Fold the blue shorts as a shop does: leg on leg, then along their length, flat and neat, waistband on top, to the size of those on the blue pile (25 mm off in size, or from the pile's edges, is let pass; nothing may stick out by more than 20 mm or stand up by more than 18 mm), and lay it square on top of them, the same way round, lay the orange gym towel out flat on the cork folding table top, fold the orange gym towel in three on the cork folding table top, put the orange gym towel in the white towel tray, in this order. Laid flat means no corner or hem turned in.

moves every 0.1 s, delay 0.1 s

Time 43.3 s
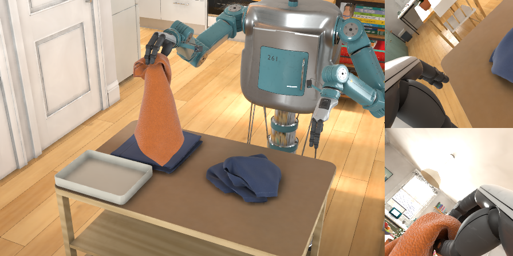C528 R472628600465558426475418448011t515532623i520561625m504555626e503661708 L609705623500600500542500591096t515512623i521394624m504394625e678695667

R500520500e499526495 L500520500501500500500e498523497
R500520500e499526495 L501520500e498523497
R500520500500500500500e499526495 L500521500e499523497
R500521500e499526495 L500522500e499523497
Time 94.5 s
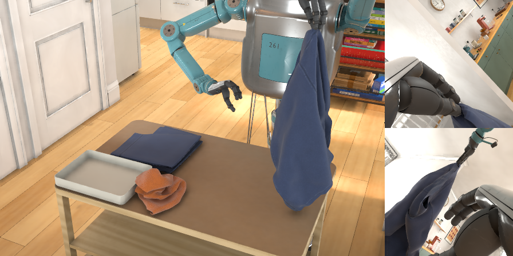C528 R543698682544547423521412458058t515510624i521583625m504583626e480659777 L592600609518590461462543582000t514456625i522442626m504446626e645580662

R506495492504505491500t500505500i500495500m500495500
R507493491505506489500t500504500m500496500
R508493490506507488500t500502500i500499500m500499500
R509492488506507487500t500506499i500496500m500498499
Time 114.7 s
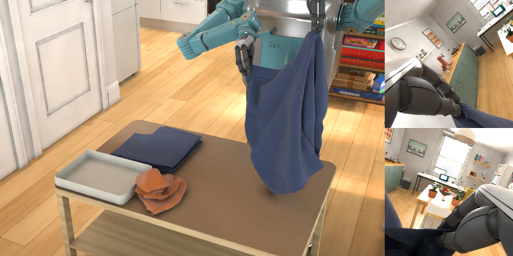C528 R546645638511582443446457428000t514540625i521551626m504551625e498649718 L593602609497590457506543590000t515456625i522442626m504446626e669582660

R486476502504500507500 L501501499500507500500
R487476501504499507500 L501501500500507500500
R487475501504499506500 L501501500500507500500
R487475501504500506500 L500501499500507500500
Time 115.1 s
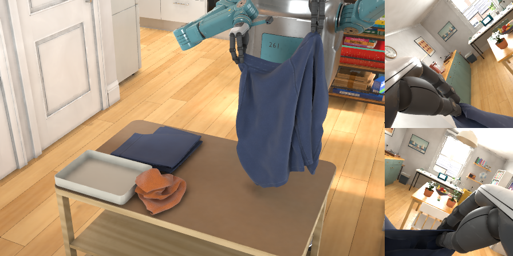C528 R540635639503586448450456425000t514540625i521551626m504551625e496640717 L593603609492590458516543589000t515456625i522442626m504446626e673584659

R488474500504500506500 L500501499500506500500
R489474499504500506500 L501502499500506500500
R489474499504500506500 L501502500500507500500
R490474499504500506500 L501501499500507500500
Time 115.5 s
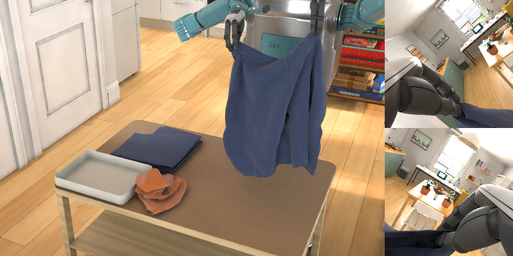C528 R534625639495588454454457422000t514540625i521551626m504551625e497630716 L593604608489590459524543587000t515456625i522442626m504446626e676586659

R490474499504499506500e502476498 L500501499500506500500
R490474498503500506500e502475499 L500502499500506500500
R491474498503500506500 L500502500500506500500
R493477498503500505500 L501501499500506500500
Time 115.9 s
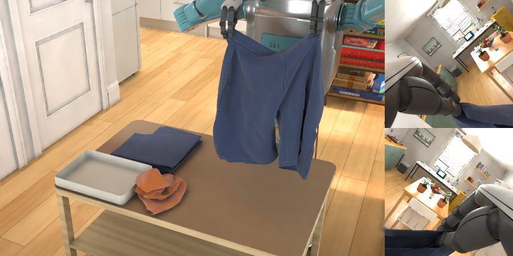C528 R530615638489590458458457420000t514540625i521551626m504551625e497623715 L592604608485590460531543585000t515456625i522442626m504446626e679588659

R495480498502500504500 L501501499500505501500
R496485498501500503500 L501501500500503500500
R497490499501500502500 L500500500500502500500
R498495500
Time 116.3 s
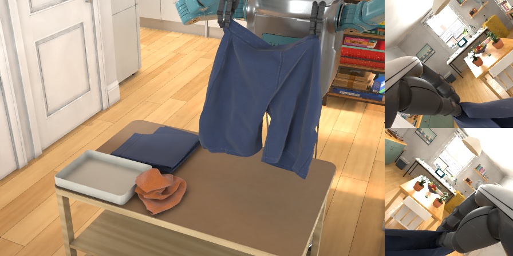C528 R528607637483591461461458418000t514540625i521551626m504551625e499616714 L593605608482590461537543582000t515456625i522442626m504446626e681590658

R500498500 L500500500
hold
hold
hold
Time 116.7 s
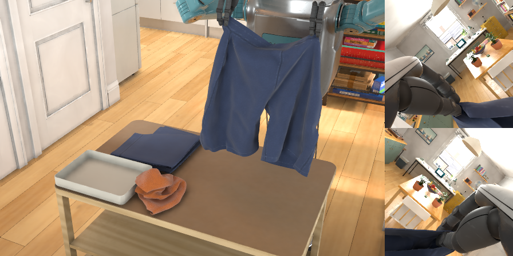C528 R527606637482591462461458418000t514540625i521551626m504551625e500615714 L593605608482590461538543582000t515456625i522442626m504446626e681590658

hold
hold
hold
hold
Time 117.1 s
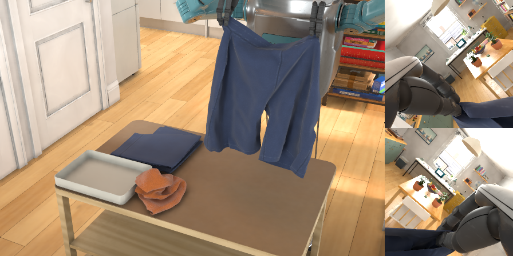C528 R527606637482591462461458418000t514540625i521551626m504551625e500615714 L593605608482590461538543582000t515456625i522442626m504446626e681590658

hold
hold
hold
hold
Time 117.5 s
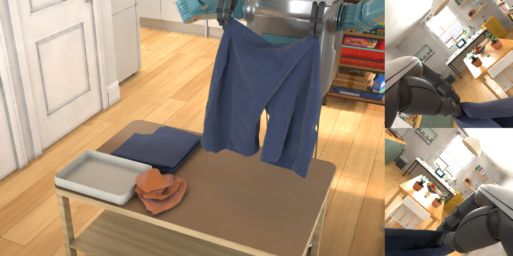C528 R527606637482591462461458418000t514540625i521551626m504551625e500615714 L593605608482590461538543582000t515456625i522442626m504446626e681590658

hold
hold
hold
hold
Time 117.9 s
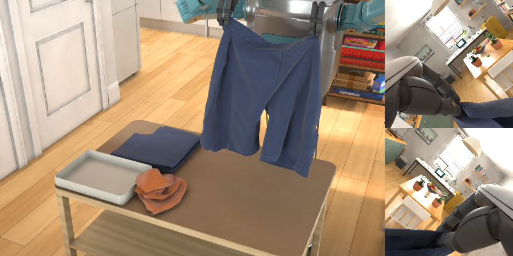C528 R527606637482591462461458418000t514540625i521551626m504551625e500615714 L593605608482590461538543582000t515456625i522442626m504446626e681590658

hold
hold
hold
hold
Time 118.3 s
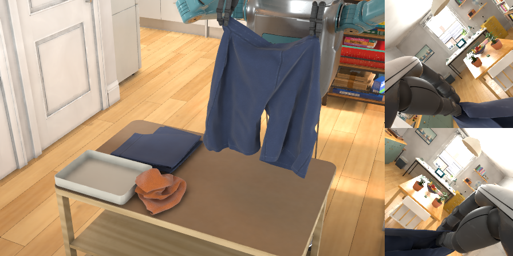C528 R527606637482591462461458418000t514540625i521551626m504551625e500615714 L593605608482590461538543582000t515456625i522442626m504446626e681590658

hold
B499500500
B494501500
B486502500
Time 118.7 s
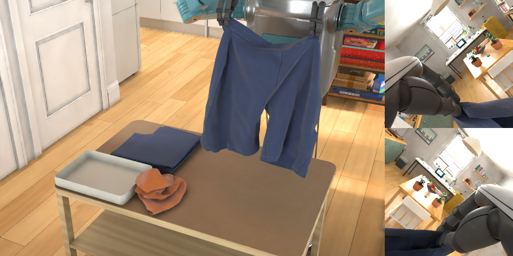C528 R527606637482591462461458418000t514540625i521551626m504551625e500615714 L593605608482590461538543582000t515456625i522442626m504446626e681590658

B476504500
B466505501
B458506501
B451507500
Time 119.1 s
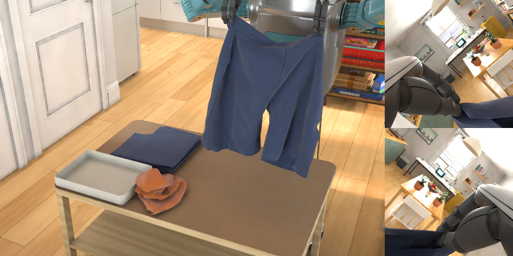C528 R533606645482591462461458418000t514540625i521551626m504551625e505615722 L598605616482590461538543582000t515456625i522442626m504446626e687590667

B445508500
B441509501
B437510501
B435510500
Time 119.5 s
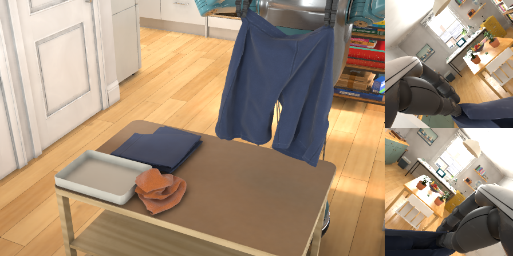C528 R548606668482591462461458418000t514540625i521551626m504551625e523615748 L614605639482590461538543582000t515456625i522442626m504446626e705590693

B434510500
B435510501
B436509501
B440509501
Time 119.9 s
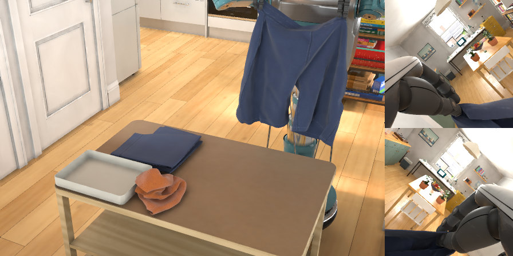C528 R565605693482591462461458418000t514540625i521551626m504551625e539615773 L630605664482590461537543582000t515456625i522442626m504446626e721590718

B444509501
B450508500
B457506500
B466505500
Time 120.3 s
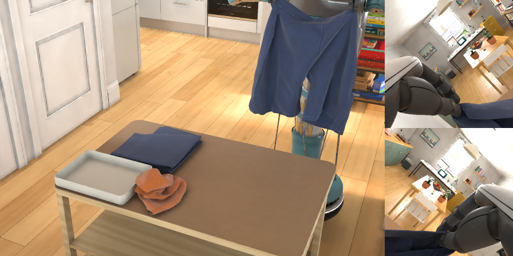C528 R578605711482591461462458418000t514540625i521551626m504551625e549615788 L643605682482590461537543582000t515456625i522442626m504446626e731590733

B474504500
B483502500
B493501501
hold
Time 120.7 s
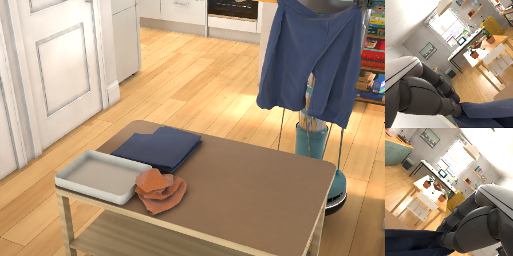C528 R584605722482591461462458418000t514540625i521551626m504551625e556615798 L650605693482590461537543582000t515456625i522442626m504446626e738590743

hold
hold
hold
hold
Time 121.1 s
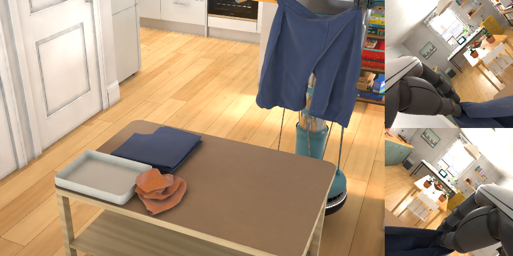C528 R584606721483591462462458418000t514540625i521551626m504551625e556615798 L650605692482590461537543582000t515456625i522442626m504446626e738590743

hold
hold
hold
hold
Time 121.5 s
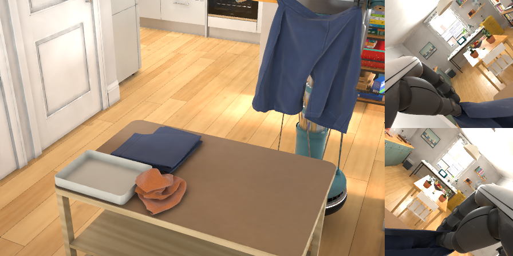C528 R584606721483591462462458418000t514540625i521551626m504551625e556615798 L650605692482590461537543582000t515456625i522442626m504446626e738590743

hold
hold
hold
hold
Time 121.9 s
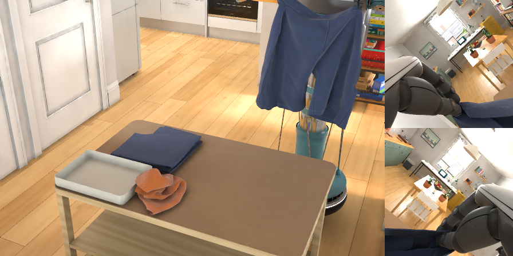C528 R584606721483591462462458418000t514540625i521551626m504551625e556615798 L650605692482590461537543582000t515456625i522442626m504446626e738590744

R500502500 L500501500e499506497
R500507500e502512496 L500506500e498516492
R499513499e504521493 L500513499e497526489
R500518499e503526492 L500518499e496532488
